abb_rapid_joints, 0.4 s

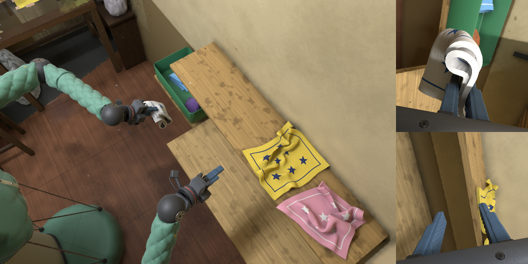R joints 20 37 -9 125 23 -62 -67, 802 -331 1123, 94 14 -31, 31 4 95, 50. L joints 50 39 -66 122 12 -85 -20, 767 94 982, 79 0 -61, 61 0 79, 10. Torso joints 743. Base. Camera 595 -554 2079, 23 37 -90, 83 -55 -2
T_ROB_R: MoveAbsJ [19.6,36.9,-8.6,124.8,23.2,-62.1,-67.2], vmax, fine, tool0;
T_ROB_R: g_MoveTo 50.0;
T_ROB_L: MoveAbsJ [50.0,38.9,-65.5,121.8,12.4,-84.6,-20.2], vmax, fine, tool0;
T_ROB_L: g_MoveTo 10.3;
Set_torso [743.2];
Set_base [0.0,0.0,0.0];

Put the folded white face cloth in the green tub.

T_ROB_R: MoveAbsJ [19.5,36.8,-8.6,124.8,23.1,-62.0,-67.2], vmax, fine, tool0;
T_ROB_L: MoveAbsJ [52.8,45.1,-61.2,120.0,28.7,-83.6,-26.2], vmax, fine, tool0;
T_ROB_L: g_MoveTo 5.8;
Set_torso [744.1];
